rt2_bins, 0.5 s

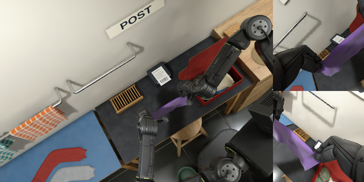R 428 70 356, -3 21 -98, 100 -5 -4, 0, tips 13 33 105, 18 43 106, 4 41 106, -10 37 102, -23 41 92. L 469 261 357, -2 -3 -100, -96 28 1, 0, tips 11 -35 103, 18 -43 106, 2 -43 105, -9 -36 101, -22 -39 92. Base. Camera 138 340 1502, 38 -10 -92, -67 -72 -19

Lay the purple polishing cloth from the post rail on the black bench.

0 102 112 93 124 142 129 255 128 126 129 128 129 128 128 127 127 128 128 128 128 128 128 102 112 94 132 147 126 255 128 128 128 128 128 128 128 128 128 128 128 128 128 128 128 128 128 128
